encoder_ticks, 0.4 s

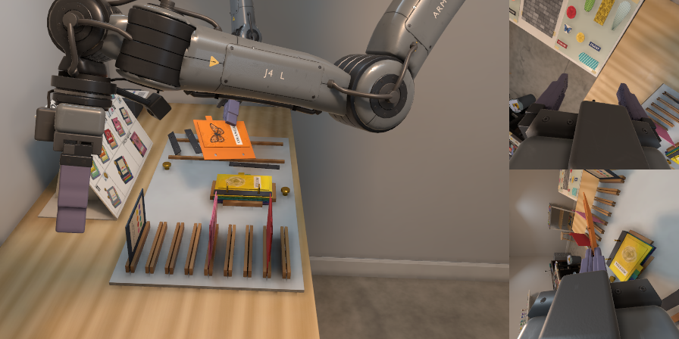R joints 19 74 -107 102 31 27 95, 208 -267 1010, 42 78 -46, 25 -58 -77, 4. L joints 33 9 -11 80 -28 -99 24, 635 266 1177, 25 27 -93, -12 -94 -31, 94. Torso joints 785. Base. Camera 657 779 1496, -39 -78 -48, -90 43 4
2268,2889,833,3205,2400,2351,3128,4,2424,2148,1926,2953,1732,920,2319,94,785,0,0,2048

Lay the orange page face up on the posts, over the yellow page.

1996,2646,933,2917,2788,2446,3513,0,2424,2149,1925,2953,1732,921,2320,94,785,0,0,2048
